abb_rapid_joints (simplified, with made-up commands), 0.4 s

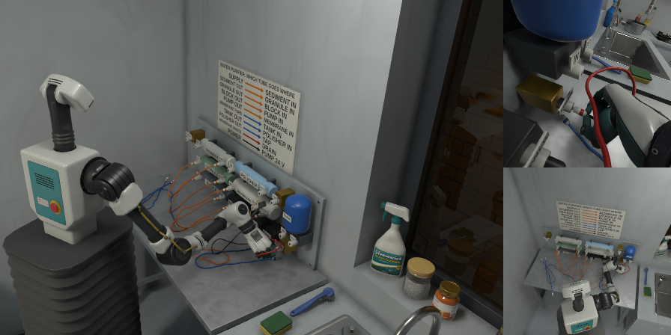R joints 16 25 77 -19 -90 119, 446 -541 868, 35 -18 -92, -47 -88 0, 0, tips 17 37 106, 19 53 109, 7 46 62, -11 43 56, -22 42 51. Torso joints 397. Base. Camera -904 -1129 1970, 80 41 -44, 47 -88 5
MoveAbsJ [16.3,24.6,77.2,-18.9,-89.7,119.4], v10, fine, tool0;
g_MoveTo 0.0;
Set_thumb [16.6,36.6,106.3];
Set_index [18.8,53.3,108.6];
Set_middle [6.8,45.5,62.2];
Set_ring [-10.5,43.1,55.6];
Set_little [-21.9,41.5,50.9];
Set_torso [396.8];
Set_base [0.0,0.0,0.0];

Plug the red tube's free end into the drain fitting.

MoveAbsJ [18.2,25.1,75.0,-18.9,-88.4,119.0], v40, fine, tool0;
Set_thumb [19.4,48.2,99.7];
Set_index [21.5,41.0,100.6];
Set_middle [6.9,45.6,62.1];
Set_ring [-10.8,43.4,55.2];
Set_little [-21.2,40.7,51.8];
Set_base [0.1,0.0,0.0];
